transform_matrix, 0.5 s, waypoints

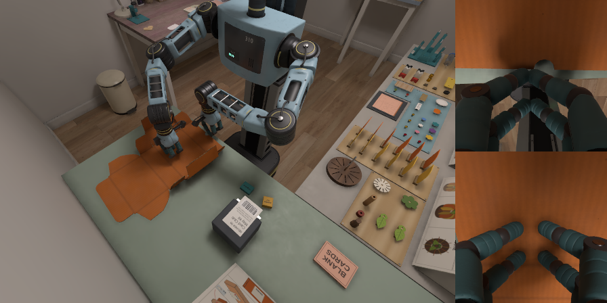R 521 -20 16, 1 0 -100, 4 100 0, 13, tips 18 -15 129, 19 15 129, -19 15 129, -19 -14 129. L 325 29 27, -6 0 -100, -5 -100 0, 0, tips 18 3 131, 19 -9 132, -19 -6 130, -19 6 130. Base. Camera 752 515 752, -43 -40 -81, -68 73 0
right matrix: -0.999 0.039 0.009 0.521 0.039 0.999 -0.002 -0.020 -0.009 -0.002 -1.000 0.016; gripper: 0.013; thumb: 0.018 -0.015 0.129; index: 0.019 0.015 0.129; middle: -0.019 0.015 0.129; ring: -0.019 -0.014 0.129
left matrix: 0.996 -0.053 -0.065 0.325 -0.053 -0.999 0.004 0.029 -0.065 -0.001 -0.998 0.027; gripper: 0.000; thumb: 0.018 0.003 0.131; index: 0.019 -0.009 0.132; middle: -0.019 -0.006 0.130; ring: -0.019 0.006 0.130
base: 0.000 0.000 0.000

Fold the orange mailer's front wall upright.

right matrix: -0.999 0.039 0.001 0.519 0.039 0.999 -0.007 -0.021 -0.001 -0.006 -1.000 0.002; gripper: 0.022; thumb: 0.019 -0.019 0.130; index: 0.019 0.019 0.131; middle: -0.019 0.019 0.131; ring: -0.019 -0.019 0.131
left matrix: 0.997 -0.059 -0.052 0.338 -0.059 -0.998 0.003 0.028 -0.052 0.000 -0.999 0.041; thumb: 0.018 0.001 0.130; index: 0.019 -0.003 0.130; middle: -0.019 -0.002 0.129; ring: -0.019 0.002 0.129
